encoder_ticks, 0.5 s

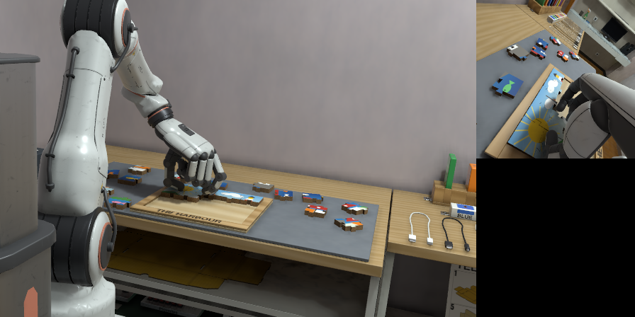R joints -15 17 98 -65 94 90, 596 4 24, 1 -2 -100, 0 -100 2, 27, tips 24 33 155, 23 101 157, 9 62 96, -14 58 86, -31 56 76. Torso joints 310. Base. Camera -592 -445 434, 93 27 -24, 29 -95 8
1873,2246,3166,1304,3114,3074,27,24,33,155,23,101,157,9,62,96,-14,58,86,-31,56,76,310,0,0,2048

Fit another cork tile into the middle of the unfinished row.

1866,2225,3166,1299,3095,3025,28,23,33,155,24,101,157,9,62,104,-15,57,92,-30,55,84,310,0,0,2048
